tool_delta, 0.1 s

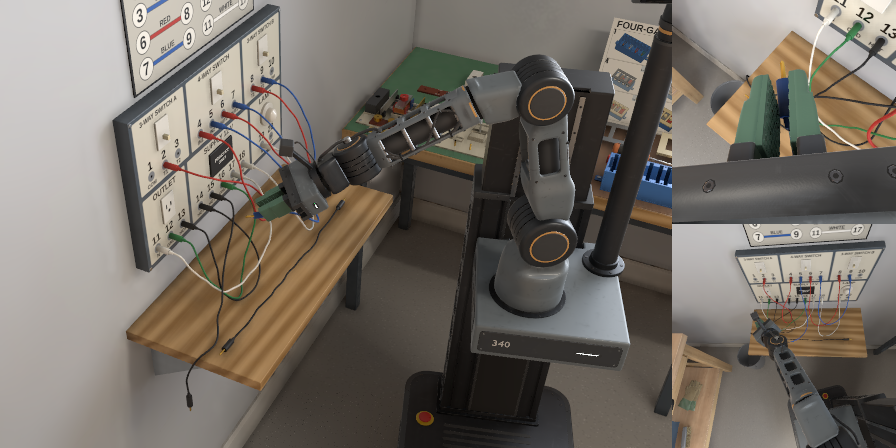R -102 917 1216, -87 47 -17, -30 -22 93, 11. Base. Camera 1213, 2 62 79, 100 -3 0

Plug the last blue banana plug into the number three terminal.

R519527497485499511489 B500500500
